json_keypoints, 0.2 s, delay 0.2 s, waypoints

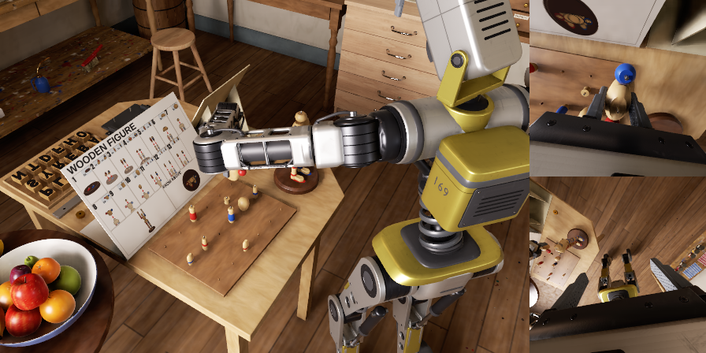R 392 -94 546, 0 0 -100, 0 -100 0, 110. L 439 406 80, 0 0 -100, 60 -80 0, 37. Base. Camera -551 577 983, 70 -20 -68, -27 -96 0
{"right": {"points": [392.4, -93.8, 665.6, 392.4, -28.9, 545.6, 392.3, -158.9, 545.6]}, "left": {"points": [438.6, 405.5, 199.7, 456.0, 383.2, 79.8, 422.0, 428.3, 79.7]}, "base": [0.0, 0.0, 0.000]}

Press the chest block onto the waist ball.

{"right": {"points": [393.1, -94.5, 665.9, 393.2, -29.5, 545.9, 393.1, -159.5, 545.9]}, "left": {"points": [432.8, 386.6, 249.7, 437.3, 377.0, 129.8, 430.0, 395.9, 129.7]}, "base": [-0.2, -0.1, 0.000]}
